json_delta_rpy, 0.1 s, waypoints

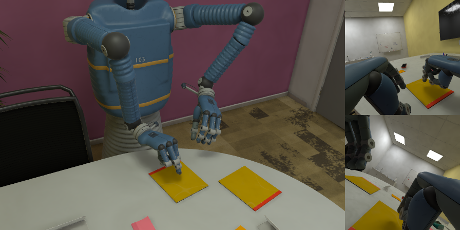R 702 -60 61, 64 16 -75, 72 19 66, 0, tips 37 71 129, 32 77 198, 11 70 120, -18 65 106. L 576 118 105, 33 -48 -81, -92 5 -39, 49, tips 27 -36 198, 37 -112 199, 7 -111 199, -22 -111 194. Camera 1677 -615 1051, -75 40 -53, 45 89 3

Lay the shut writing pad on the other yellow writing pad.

{"right": {"position": {"x": -3.2, "y": 1.8, "z": -16.3}, "rotation": {"roll": 0.0, "pitch": 0.3, "yaw": 0.3}, "thumb": {"thumb_x": 0.0, "thumb_y": -0.2, "thumb_z": 0.4}, "index": {"index_x": 0.0, "index_y": -0.3, "index_z": 0.2}, "middle": {"middle_x": -0.2, "middle_y": -0.3, "middle_z": -0.5}, "ring": {"ring_x": -0.4, "ring_y": -0.3, "ring_z": -0.3}}, "left": {"position": {"x": -21.7, "y": -0.5, "z": -4.2}, "rotation": {"roll": 2.1, "pitch": -4.7, "yaw": -2.4}, "grip": 0.29, "thumb": {"thumb_x": -0.1, "thumb_y": -1.7, "thumb_z": 0.0}, "index": {"index_x": 0.0, "index_y": 2.7, "index_z": 0.0}, "middle": {"middle_x": 0.0, "middle_y": 3.3, "middle_z": 0.0}, "ring": {"ring_x": 0.0, "ring_y": 3.1, "ring_z": 0.0}}}
